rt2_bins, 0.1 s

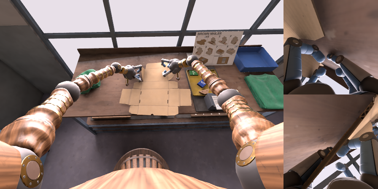R 874 -226 60, 36 60 -72, 37 62 70, 14, tips 0 1 178, 34 0 132, 0 34 132, -35 -1 133. L 861 7 7, 34 -58 -74, -37 64 -68, 9, tips 0 -6 175, 34 0 132, 0 -34 132, -34 0 132. Base. Head -2 59. Camera 104 -3 909, 52 -2 -86, -3 -100 0

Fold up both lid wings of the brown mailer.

0 128 128 128 128 128 128 242 128 127 129 128 128 128 128 128 128 128 128 128 128 135 138 128 128 128 198 128 129 128 128 128 128 128 128 128 128 128 128 128 128 128 128 128
